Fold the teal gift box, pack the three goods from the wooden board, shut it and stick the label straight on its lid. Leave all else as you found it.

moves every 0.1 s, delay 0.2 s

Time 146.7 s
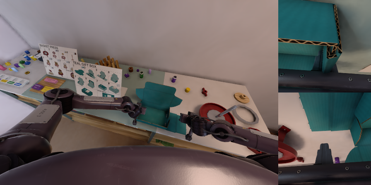C554 R578655309516582556404500528000e631560236 L503673335516583554404500529009e418585298 E500554

hold
hold
hold
hold
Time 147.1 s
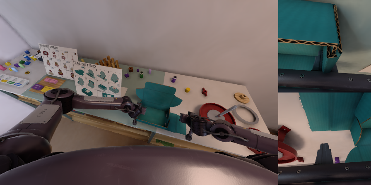C554 R578655309516582556404500528000e631560236 L503673335516583553404500529009e418585298 E500554

hold
hold
hold
hold
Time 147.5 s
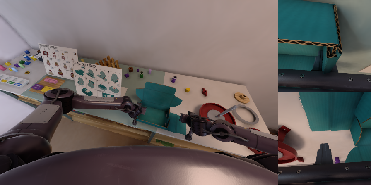C554 R578655309516582556404500528000e631560236 L503673335516583553404500529009e418585297 E500554

hold
hold
hold
L499519500503501499504
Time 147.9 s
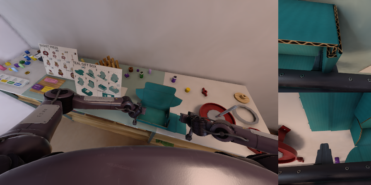C554 R578655309516582556404500528000e631560236 L503674335516583553404500529009e418585297 E500554

L500518500
hold
hold
hold
L499517501504501500500
